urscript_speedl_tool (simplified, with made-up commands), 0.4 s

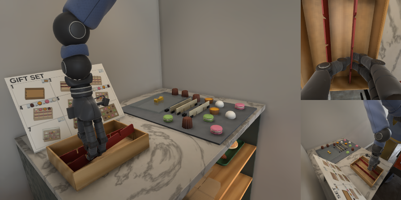R -200 318 506, 4 100 -8, 70 -8 -71, 0, tips 0 -10 176, 15 9 178, -15 10 178. Base. Camera 1225, -2 30 95, 100 6 0

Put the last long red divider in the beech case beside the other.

speedl(in_tool([0.001, -0.001, 0.011, 0.01, -0.13, 0.00]), a=5)
rq_move(255)
set_thumb([0.000, 0.000, 0.000])
set_index([0.000, 0.000, 0.000])
set_middle([0.000, 0.000, 0.000])
set_base([0.000, 0.000, 0.000])
